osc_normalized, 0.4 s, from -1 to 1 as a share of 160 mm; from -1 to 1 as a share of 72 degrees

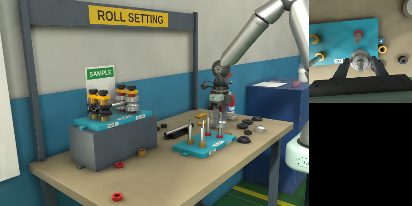R 97 -379 948, 0 0 -100, -100 0 0, 58. Base. Camera 1135 193 1272, -72 -66 -20, -67 74 -3

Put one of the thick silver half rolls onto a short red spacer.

[0.000, 0.000, -0.225, 0.000, 0.000, 0.000, 0.13, 0.000, 0.000, 0.000]
